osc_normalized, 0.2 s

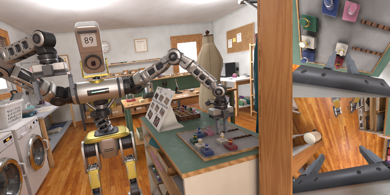R 378 -142 385, 0 0 -100, 0 100 0, 110. L 358 592 81, 0 0 -100, 3 100 0, 30. Base. Camera 1098 59 447, -96 20 -17, 23 97 -12

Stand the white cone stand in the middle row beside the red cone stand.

[0.000, 0.000, 0.000, 0.000, 0.000, 0.000, -1.00, -0.001, 0.005, -0.120, 0.000, 0.000, 0.000, 0.45, 0.000, 0.000, 0.000]
